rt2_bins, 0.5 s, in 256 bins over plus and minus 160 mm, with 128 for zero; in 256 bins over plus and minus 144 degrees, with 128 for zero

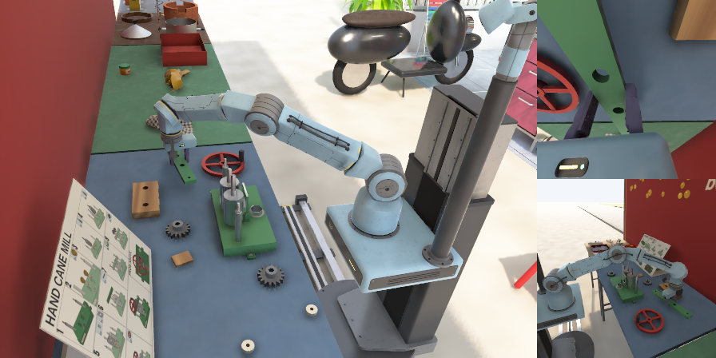R 670 -325 866, 1 -1 -100, 98 20 0, 39. Base. Camera 689 934 1650, -23 -79 -57, -97 24 5

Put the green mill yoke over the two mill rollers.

0 102 170 194 128 128 156 156 128 128 128
